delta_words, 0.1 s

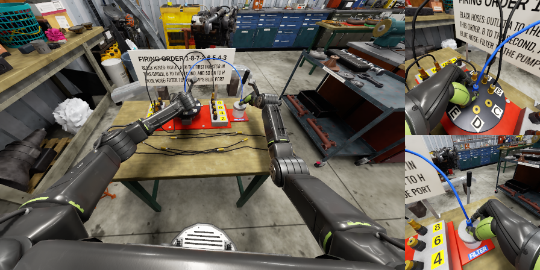R 227 466 650, -51 74 44, 60 -6 80, 1, tips 16 35 124, 17 57 126, 7 45 62, -10 43 55, -22 42 51. L -98 462 633, 27 76 59, 89 4 -46, 0, tips 16 -36 124, 17 -58 126, 7 -45 63, -10 -43 56, -22 -42 51. Base. Head 3 49. Camera 571, 0 76 65, 100 0 0

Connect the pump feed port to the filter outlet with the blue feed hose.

R down 9 tipnear 1 close 1t503536481i507464479r500500500l501499501 L left 1 down 11 tipnear 1 close 1t503465481i506537479m500500501r500500500l500500500 B500500500 E499500
